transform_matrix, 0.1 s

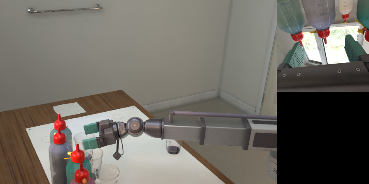R 775 -409 218, 91 -37 -19, 38 93 0, 94. Base. Camera 1128 617 876, -44 -80 -40, -88 47 3
matrix: -0.179 0.375 0.909 0.775 0.070 0.927 -0.369 -0.409 -0.981 -0.003 -0.192 0.218; gripper: 0.094
base: 0.000 0.000 0.000

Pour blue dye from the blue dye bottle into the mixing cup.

matrix: -0.162 0.375 0.913 0.775 0.063 0.927 -0.370 -0.409 -0.985 -0.002 -0.174 0.194
